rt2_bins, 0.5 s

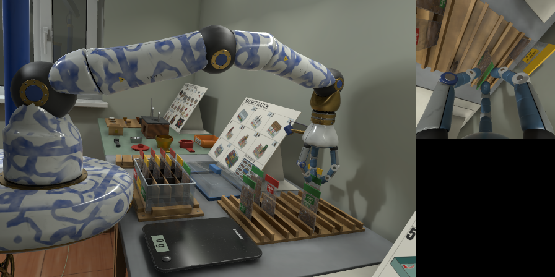R 707 163 112, 5 3 -100, 96 27 5, 22, tips 0 -19 147, 16 9 146, -16 10 146. Base. Camera 316 -609 367, 11 97 -21, 99 -10 9

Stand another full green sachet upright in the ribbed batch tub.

0 127 128 127 128 128 128 229 128 132 128 125 126 128 130 127 128 128 128 128
